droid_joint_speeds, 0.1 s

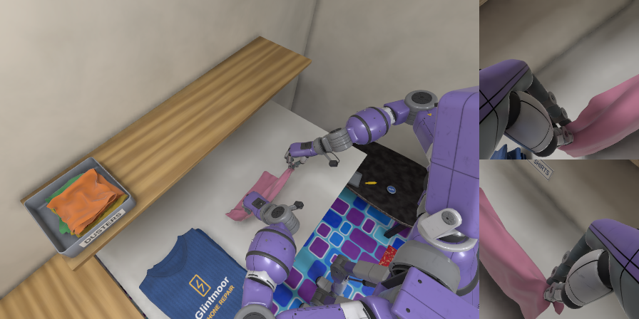R joints 111 59 -103 122 44 -44 57, 499 -123 960, 11 11 -99, 89 44 15, 0, tips 17 37 125, 21 51 126, 3 50 126, -13 47 122. L joints 111 53 -104 126 33 -64 84, 499 119 959, 14 -7 -99, -98 12 -15, 0, tips 16 -35 124, 21 -49 125, 4 -46 125, -12 -47 121. Torso joints 452. Base. Camera 304 435 1826, 36 -42 -83, -76 -65 0

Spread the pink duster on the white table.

[-0.02, 0.05, -0.22, 0.21, -0.34, -0.02, 0.31, 1.00, 0.000, 0.000, 0.000, 0.000, 0.000, 0.000, 0.000, 0.000, 0.000, 0.000, 0.000, 0.000, -0.14, 0.07, -0.08, 0.18, -0.19, -0.05, 0.11, 1.00, 0.000, 0.000, 0.000, 0.000, 0.000, 0.000, 0.000, 0.000, 0.000, 0.000, 0.000, 0.000, -0.005, 0.000, 0.000, 0.00]
